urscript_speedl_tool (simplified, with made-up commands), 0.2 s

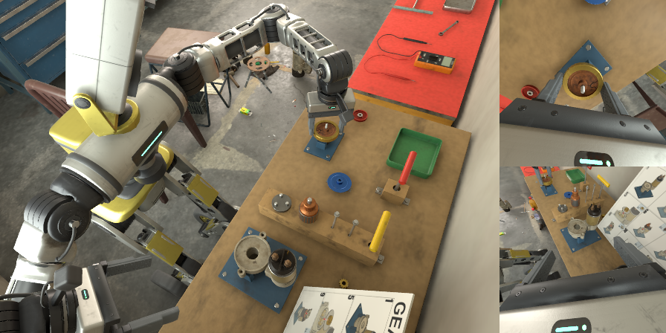R -212 515 126, 72 58 38, 60 -25 -76, 110. L 137 670 570, -1 100 0, -100 -1 -3, 70. Base. Camera 731, -9 82 56, 99 11 0

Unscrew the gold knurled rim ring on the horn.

right: speedl(in_tool([0.000, 0.000, 0.000, 0.00, 0.00, 0.00]), a=5)
right: rq_move(0)
left: speedl(in_tool([0.000, 0.000, 0.000, -0.01, 0.01, -1.97]), a=5)
left: rq_move(117)
set_base([0.000, 0.000, 0.00])
